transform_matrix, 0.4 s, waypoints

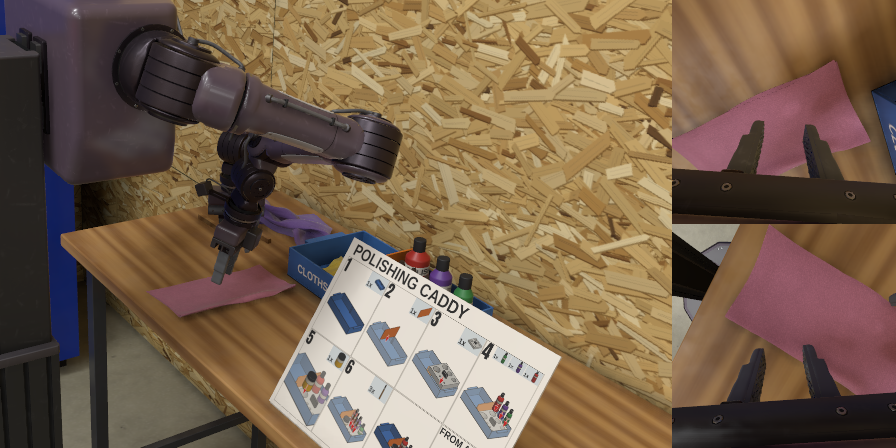R 298 12 78, -14 21 -97, 81 59 1, 36. L 381 106 78, -1 -3 -100, 85 -53 1, 38. Base. Camera -494 -1306 846, 58 72 -39, 80 -60 8
right matrix: -0.569 0.809 -0.144 0.298 0.783 0.587 0.207 0.012 0.252 0.005 -0.968 0.078; gripper: 0.036
left matrix: 0.527 0.850 -0.014 0.381 0.849 -0.527 -0.035 0.106 -0.037 0.007 -0.999 0.078; gripper: 0.038
base: 0.000 0.000 0.000

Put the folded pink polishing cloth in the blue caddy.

right matrix: -0.275 0.958 -0.078 0.321 0.919 0.285 0.271 0.014 0.282 0.003 -0.959 0.071; gripper: 0.039
left matrix: 0.250 0.968 -0.018 0.357 0.966 -0.251 -0.058 0.118 -0.061 -0.003 -0.998 0.071; gripper: 0.041
